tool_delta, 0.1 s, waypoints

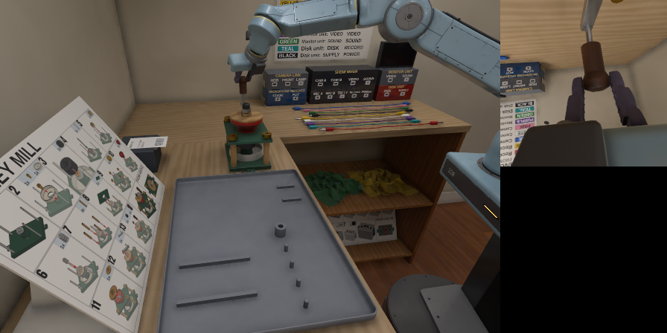R -8 212 926, -27 81 52, -89 0 -46, 30. Camera 451, 0 50 86, 100 0 0

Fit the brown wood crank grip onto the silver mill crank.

R513501517500500500497
